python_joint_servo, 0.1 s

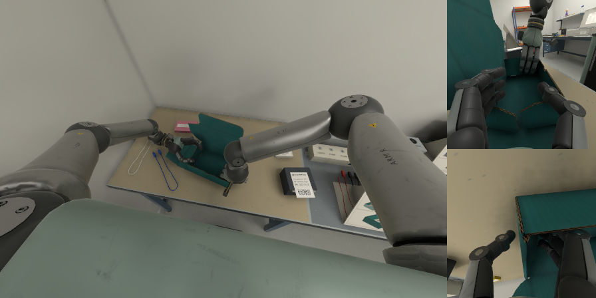R joints 86 3 -119 109 -68 -32 119, 414 18 37, 32 3 -95, 21 97 10, 39, tips 0 -20 145, 23 40 147, 0 37 147, -23 37 146. L joints 60 43 -105 51 -47 90 81, 476 222 87, -21 -98 -5, -95 22 -20, 56, tips 0 38 144, 23 -36 147, 0 -36 147, -23 -36 147. Torso joints 807. Base. Head 11 56. Camera 120 14 702, 55 11 -83, 19 -98 0
right.servo_j([1.497, 0.044, -2.070, 1.905, -1.179, -0.552, 2.082])
right.gripper.move(0.039)
right.move_thumb(0.000, -0.020, 0.145)
right.move_index(0.023, 0.040, 0.147)
right.move_middle(0.000, 0.037, 0.147)
right.move_ring(-0.023, 0.037, 0.146)
left.servo_j([1.053, 0.746, -1.825, 0.889, -0.818, 1.577, 1.409])
left.gripper.move(0.056)
left.move_thumb(0.000, 0.038, 0.144)
left.move_index(0.023, -0.036, 0.147)
left.move_middle(0.000, -0.036, 0.147)
left.move_ring(-0.023, -0.036, 0.147)
torso.move(0.807)
base.move(0.000, 0.000, 0.000)
head.move(0.193, 0.977)

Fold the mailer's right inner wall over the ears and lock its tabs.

right.servo_j([1.481, 0.109, -2.068, 1.948, -1.117, -0.616, 2.020])
right.gripper.move(0.034)
right.move_thumb(0.000, -0.015, 0.145)
right.move_index(0.023, 0.039, 0.147)
right.move_middle(0.000, 0.036, 0.146)
right.move_ring(-0.023, 0.038, 0.146)
left.servo_j([1.029, 0.709, -1.859, 0.826, -0.775, 1.621, 1.415])
left.gripper.move(0.062)
left.move_thumb(0.000, 0.043, 0.144)
